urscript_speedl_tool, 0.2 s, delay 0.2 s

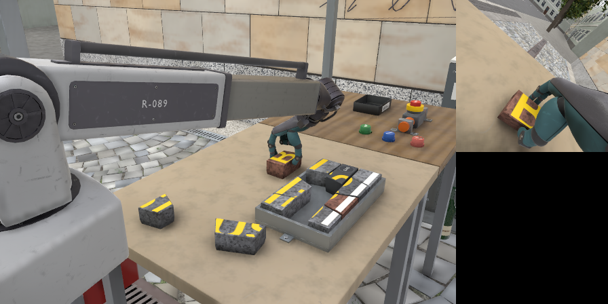R 149 489 1050, 0 100 1, -76 0 65, 55, tips 15 11 122, 24 81 123, 6 81 123, -8 31 78, -18 32 70. Base. Camera 533, -1 41 91, 100 2 0

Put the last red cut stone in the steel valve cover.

speedl(in_tool([0.000, 0.000, 0.000, 0.00, 0.00, 0.00]), a=5)
rq_move(157)
set_thumb([0.009, 0.100, -0.024])
set_index([-0.004, -0.040, -0.004])
set_middle([-0.001, -0.041, -0.012])
set_ring([0.000, -0.002, -0.015])
set_little([0.009, -0.001, -0.017])
set_base([0.000, 0.000, 0.00])
